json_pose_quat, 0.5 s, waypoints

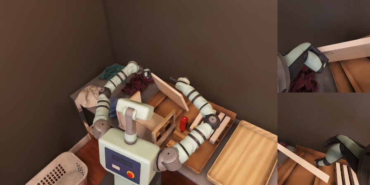R 670 -64 322, 24 51 -83, 94 -34 7, 51, tips 13 9 104, 18 72 105, 3 74 105. L 732 202 238, -4 -47 -88, -100 7 1, 0, tips 18 -37 67, 15 -39 104, 5 -37 63. Base. Camera -439 -452 1373, 60 40 -69, 48 -87 -9
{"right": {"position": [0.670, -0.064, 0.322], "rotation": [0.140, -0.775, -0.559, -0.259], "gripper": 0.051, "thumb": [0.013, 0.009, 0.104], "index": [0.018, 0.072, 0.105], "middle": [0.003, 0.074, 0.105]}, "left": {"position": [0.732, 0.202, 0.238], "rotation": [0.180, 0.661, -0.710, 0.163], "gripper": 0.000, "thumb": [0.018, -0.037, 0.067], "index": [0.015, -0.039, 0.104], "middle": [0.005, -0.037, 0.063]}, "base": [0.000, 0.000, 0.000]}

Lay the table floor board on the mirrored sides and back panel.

{"right": {"position": [0.685, 0.015, 0.315], "rotation": [0.092, -0.739, -0.570, -0.347], "gripper": 0.052, "thumb": [0.013, 0.007, 0.104], "middle": [0.003, 0.072, 0.105]}, "left": {"position": [0.733, 0.202, 0.238], "rotation": [0.177, 0.661, -0.711, 0.163], "index": [0.014, -0.041, 0.105]}}
